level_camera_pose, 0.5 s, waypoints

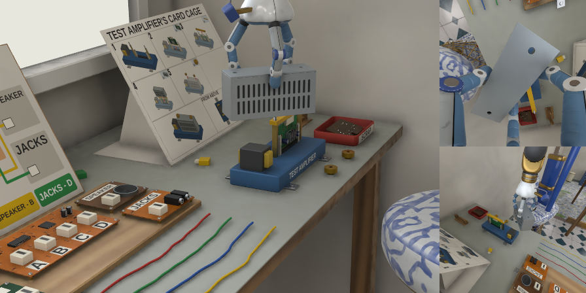R 74 285 1240, -1 100 0, -27 0 96, 73, tips 0 -43 148, 38 24 147, -38 23 147. Camera 503, -1 32 95, 100 2 0
R519571560499600500473500596073t500500500i500500500m500500500

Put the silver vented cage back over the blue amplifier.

R527572590500600500423500564058t500512498i496492499m503492499
